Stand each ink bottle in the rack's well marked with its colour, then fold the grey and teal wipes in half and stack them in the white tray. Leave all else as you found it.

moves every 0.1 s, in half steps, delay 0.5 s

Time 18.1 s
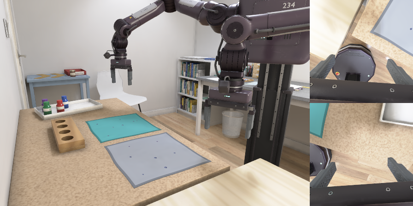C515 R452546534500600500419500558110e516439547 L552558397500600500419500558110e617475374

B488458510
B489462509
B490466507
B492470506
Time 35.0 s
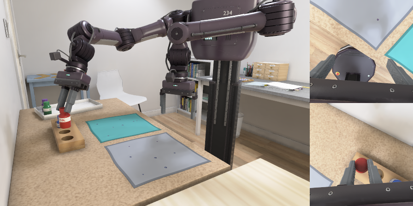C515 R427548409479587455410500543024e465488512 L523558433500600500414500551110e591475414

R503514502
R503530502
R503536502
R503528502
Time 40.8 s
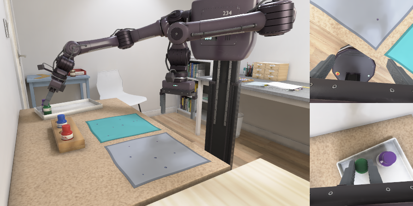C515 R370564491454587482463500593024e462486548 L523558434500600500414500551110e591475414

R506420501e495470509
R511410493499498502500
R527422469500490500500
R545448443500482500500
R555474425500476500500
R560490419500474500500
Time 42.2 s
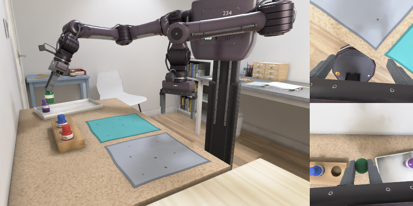C515 R390542463461587469437500578024e460482545 L523558434500600500414500551110e591475414

R563498419500474500500
R561502422500474500500
R550520437500480500500
R536542458500486500500
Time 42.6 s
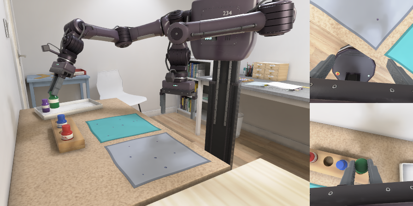C515 R403542444469587462423500564024e460484536 L523558434500600500414500551110e591475414

R521550480
R509546496
R502526504
hold
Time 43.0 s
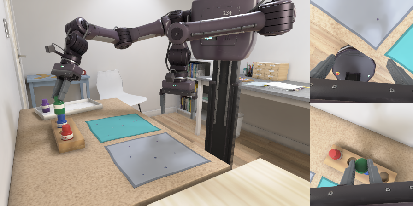C515 R416543426477587456412500547024e462487525 L523558434500600500414500551110e591475414

hold
R504496500500498500500
hold
hold
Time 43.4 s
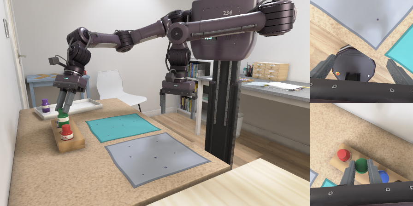C515 R419554422479587456410500543024e463491523 L523558434500600500414500551110e591475414

R502512501
R502528501
R502534501
R502530501
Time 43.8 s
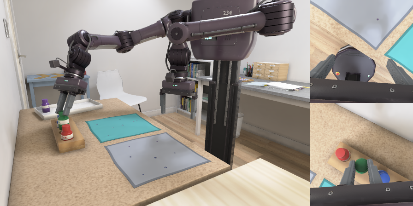C515 R419554422479587455410500543024e463490523 L523558434500600500414500551110e591475414

R503518502
hold
hold
hold
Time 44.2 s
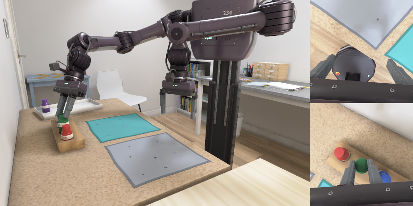C515 R419558422479587455410500543024e464492522 L523558434500600500414500551110e591475414

hold
R503498502500500500521
hold
hold
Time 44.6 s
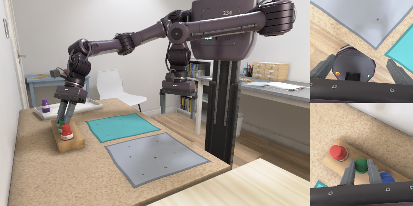C515 R419562422479587455410500543024e464493522 L523558434500600500414500551110e591475414

hold
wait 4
R503484502
R503460502
R494444515499504502500
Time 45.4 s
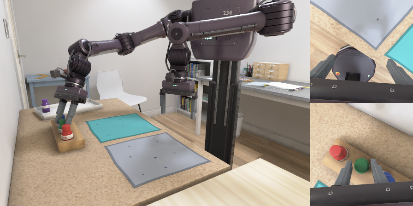C515 R419562422479587455410500543045e464493522 L523558434500600500414500551110e591475414

R478440538500510500500
R464456562500516500500
R454478580500520500500e490482550
R449496588500522500500e492484553
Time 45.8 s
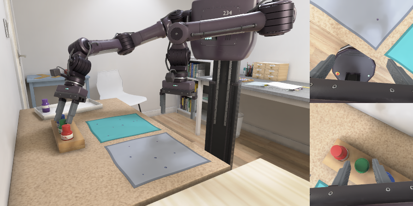C515 R419560422479587455410500543045e464493522 L523558434500600500414500551110e591475414

R447498587500524500500
R449500588500522500500
R449498588500522500500
R448498590500524500500
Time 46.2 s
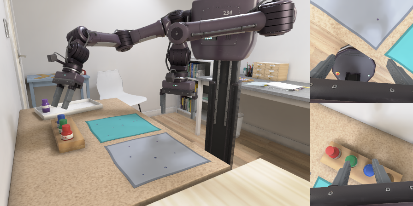C515 R413549432475587457414500551045e462489529 L523558434500600500414500551110e591475414

R448498590500524500500
R449498588500522500500
R448498590500522500500
R448498590500522500500
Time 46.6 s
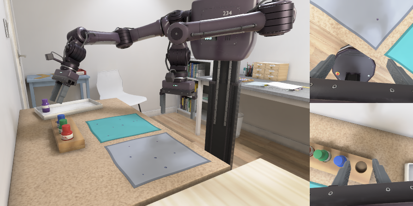C515 R399550454467587463426500567045e461485545 L523558434500600500414500551110e591475414

R450498591502524501500
R451496589502524501500
R451496589499522502500
R451498585499520502500
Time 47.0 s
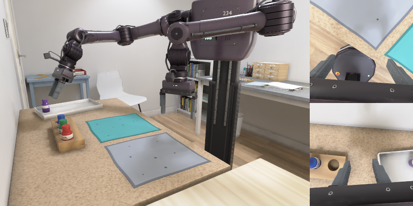C515 R389550472462587468437501578045e461482551 L523558434500600500414500551110e591475414

R458498577500520500500
R471498555500514500500
R490496525
R501496505502502501500
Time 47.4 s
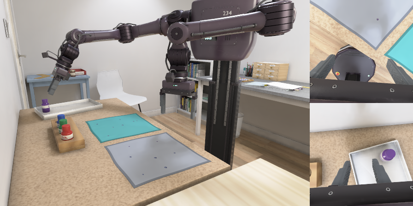C515 R376550492457587476452500588045e462479557 L523558434500600500414500551110e591475414

hold
hold
R493512496
R482526492
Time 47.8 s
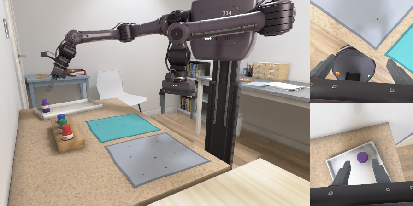C515 R368550506454587481463501593045e463478559 L523558434500600500414500551110e592475414

R478540490
R480546491
R491544495
R500532500
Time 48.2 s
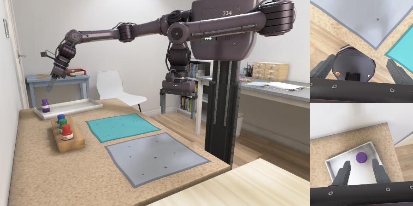C515 R367551506454587482463500593045e462479557 L523558434500600500414500551110e591475414

R504516505
hold
R506498501
R504498500500500500469
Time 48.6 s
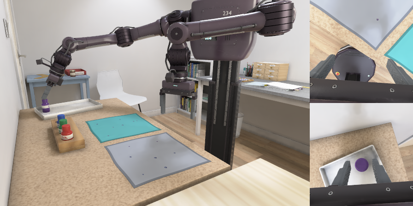C515 R362561503454587482463500593045e461485547 L522558433500600500414500551110e591475414

hold
hold
R506496501
hold
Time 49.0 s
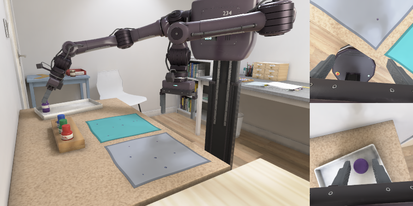C515 R362564504454587482463500593045e461486546 L523558434500600500414500551110e592475414

hold
hold
hold
hold
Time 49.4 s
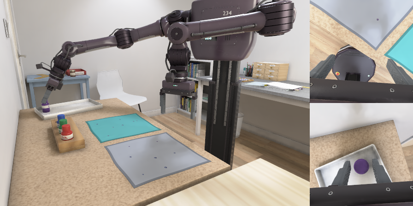C515 R362564504454587482463500593035e461486546 L523558434500600500414500551110e592475414

hold
hold
hold
R508496502
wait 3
R504472500
R509446496499498502500
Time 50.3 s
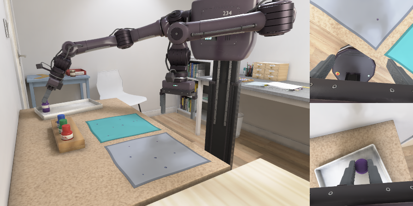C515 R362564504454587482463500593024e461486546 L523558434500600500414500551110e591475414

R523432481499492502500e495472520
R537436459500484500500
R553456436500474500500
R564480421498468499500
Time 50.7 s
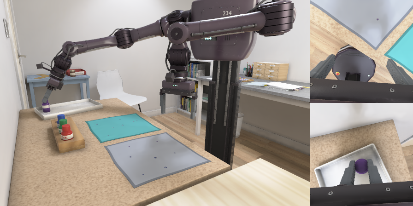C515 R362562504454587482463500593024e461485547 L522558434500600500414500551110e592475414

R567492416500468500500
R567494416500468500500
R570494415500466500500
R569492417498466499500
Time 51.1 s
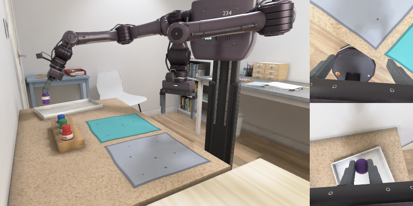C515 R369549495456587476452500588024e461480553 L523558434500600500414500551110e592475414

R569492417498466499500
R567494416500466500500
R566498418500468500500
R564504426500470500500e496508459
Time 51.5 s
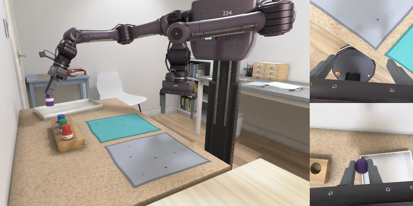C515 R383549476464587466431500573024e461481552 L523558434500600500414500551110e591475414

R545520450500478500500e498508467
R525532473499488502500e502518476
R512526491
hold
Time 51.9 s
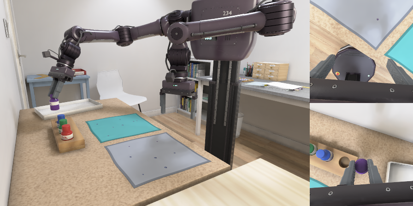C515 R397548457474587458415500553024e461484546 L523558434500600500414500551110e591475414

R502496504500500500500
R503496502
hold
hold
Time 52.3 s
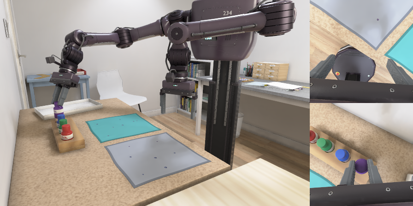C515 R404554449478587455410500543024e461486542 L523558434500600500414500551110e591475414

hold
R502496501
R499496502
hold
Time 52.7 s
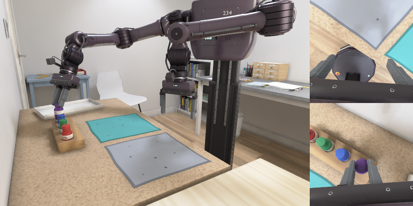C515 R404554449479587455410500543024e461486542 L523558434500600500414500551110e591475414

hold
hold
R506514501
R509530501
R509534501
